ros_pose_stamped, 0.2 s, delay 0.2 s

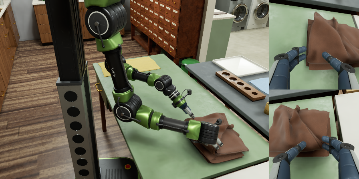R 559 -277 909, 55 29 -78, 37 -93 -9, 42, tips 0 -30 145, 12 29 147, -12 29 146. L 500 -67 914, 61 8 -79, 22 -97 7, 42, tips 0 30 146, 12 -29 147, -12 -29 147. Base. Camera 136 -1063 1687, 5 85 -52, 100 -6 0
right_pose: {position: {x: 0.5590, y: -0.2771, z: 0.9092}, orientation: {x: -0.929, y: -0.163, z: -0.315, w: 0.102}}
right_gripper: {position: 0.0418}
right_thumb: {thumb_x: 0.0000, thumb_y: -0.0301, thumb_z: 0.1454}
right_index: {index_x: 0.0115, index_y: 0.0286, index_z: 0.1467}
right_middle: {middle_x: -0.0115, middle_y: 0.0288, middle_z: 0.1464}
left_pose: {position: {x: 0.5005, y: -0.0674, z: 0.9138}, orientation: {x: -0.938, y: -0.115, z: -0.327, w: 0.005}}
left_gripper: {position: 0.0417}
left_thumb: {thumb_x: 0.0000, thumb_y: 0.0301, thumb_z: 0.1456}
left_index: {index_x: 0.0115, index_y: -0.0288, index_z: 0.1471}
left_middle: {middle_x: -0.0115, middle_y: -0.0287, middle_z: 0.1466}
base: {forward: 0.0000, left: 0.0000, turn_left: 0.000}

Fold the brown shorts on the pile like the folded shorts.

right_pose: {position: {x: 0.5496, y: -0.2823, z: 0.9022}, orientation: {x: -0.929, y: -0.167, z: -0.314, w: 0.104}}
right_gripper: {position: 0.0420}
right_thumb: {thumb_x: 0.0000, thumb_y: -0.0303, thumb_z: 0.1451}
right_index: {index_x: 0.0115, index_y: 0.0281, index_z: 0.1468}
right_middle: {middle_x: -0.0115, middle_y: 0.0285, middle_z: 0.1469}
left_pose: {position: {x: 0.4911, y: -0.0734, z: 0.9071}, orientation: {x: -0.938, y: -0.112, z: -0.328, w: 0.013}}
left_thumb: {thumb_x: 0.0000, thumb_y: 0.0297, thumb_z: 0.1456}
left_index: {index_x: 0.0115, index_y: -0.0283, index_z: 0.1470}
left_middle: {middle_x: -0.0115, middle_y: -0.0284, middle_z: 0.1465}
base: {forward: -0.0001, left: 0.0002, turn_left: 0.000}
